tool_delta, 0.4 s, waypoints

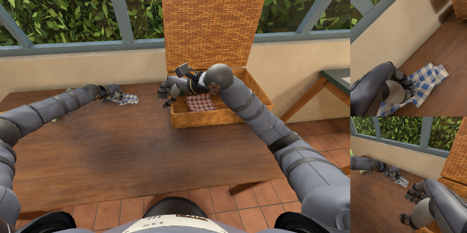R -45 355 356, -55 82 -15, -37 -9 93, 35, tips 15 22 124, 21 72 126, 4 72 126, -12 73 122, -28 74 109. L -327 562 581, 3 98 21, -15 21 -97, 0, tips 15 -39 125, 22 -52 126, 4 -51 126, -12 -47 122, -28 -49 110. Base. Head 0 52. Camera 594, 0 79 62, 100 0 0

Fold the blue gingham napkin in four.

R500500500t500500500i500500500m500500500r500500500l500500500 L504501458500507502500t502479492i499512495m500506497r500499500l501499500 B500500500
